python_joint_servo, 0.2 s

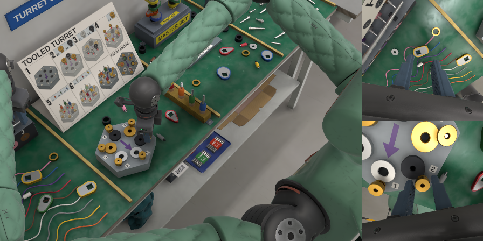R joints 105 8 -102 107 -79 76 -126, 584 213 82, 0 0 -100, 68 -73 0, 29. L joints 121 63 -114 93 104 -93 -27, 785 513 232, 0 0 -100, -82 -57 0, 29. Torso joints 449. Base. Camera -23 643 1198, 42 -40 -82, -67 -74 2
right.servo_j([1.825, 0.137, -1.778, 1.874, -1.387, 1.332, -2.199])
right.gripper.move(0.029)
left.servo_j([2.115, 1.094, -1.985, 1.620, 1.808, -1.627, -0.477])
left.gripper.move(0.029)
torso.move(0.449)
base.move(0.000, 0.000, 0.000)

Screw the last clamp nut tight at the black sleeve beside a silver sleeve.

right.servo_j([1.801, 0.140, -1.757, 1.873, -1.404, 1.356, -2.684])
